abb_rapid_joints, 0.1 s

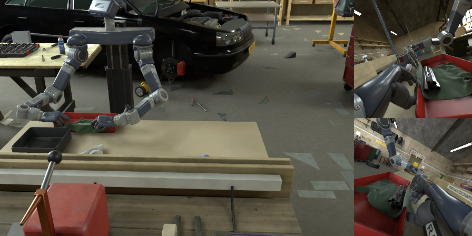R joints 40 46 -38 50 97 -106 -84, 484 -195 872, -19 55 -81, 9 83 55, 30, tips 15 24 124, 23 70 125, 6 69 125, -10 40 65, -21 39 59. L joints 26 44 -57 58 109 -75 -70, 492 -11 859, -25 -58 -78, -20 82 -54, 30, tips 15 -24 124, 23 -69 125, 7 -69 125, -10 -40 66, -21 -39 60. Torso joints 559. Base. Camera 2220 527 1744, -90 -5 -43, -5 100 -1
T_ROB_R: MoveAbsJ [40.2,46.0,-38.3,50.5,97.0,-106.3,-83.7], vmax, fine, tool0;
T_ROB_R: g_MoveTo 30.1;
T_ROB_R: Set_thumb [15.0,24.4,124.4];
T_ROB_R: Set_index [23.3,69.5,125.2];
T_ROB_R: Set_middle [6.0,69.5,125.2];
T_ROB_R: Set_ring [-9.7,39.7,65.5];
T_ROB_R: Set_little [-21.3,38.7,59.2];
T_ROB_L: MoveAbsJ [26.3,44.0,-57.3,58.5,108.9,-74.6,-69.6], vmax, fine, tool0;
T_ROB_L: g_MoveTo 30.4;
T_ROB_L: Set_thumb [15.2,-24.0,124.4];
T_ROB_L: Set_index [23.2,-69.5,125.3];
T_ROB_L: Set_middle [6.7,-69.5,125.1];
T_ROB_L: Set_ring [-9.9,-40.3,66.4];
T_ROB_L: Set_little [-21.5,-39.3,59.8];
Set_torso [559.3];
Set_base [0.0,0.0,0.0];

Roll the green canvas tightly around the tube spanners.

T_ROB_R: g_MoveTo 23.8;
T_ROB_R: Set_thumb [15.0,29.4,124.3];
T_ROB_R: Set_index [23.3,65.5,125.2];
T_ROB_R: Set_middle [6.0,64.5,125.2];
T_ROB_R: Set_ring [-9.8,40.0,65.0];
T_ROB_R: Set_little [-21.1,38.7,59.2];
T_ROB_L: MoveAbsJ [26.8,43.4,-57.2,59.2,108.7,-74.3,-69.6], vmax, fine, tool0;
T_ROB_L: g_MoveTo 23.9;
T_ROB_L: Set_thumb [15.2,-29.0,124.4];
T_ROB_L: Set_index [24.2,-64.5,125.3];
T_ROB_L: Set_middle [6.7,-64.5,125.1];
T_ROB_L: Set_little [-21.3,-39.3,59.9];
Set_base [-0.1,0.0,0.0];
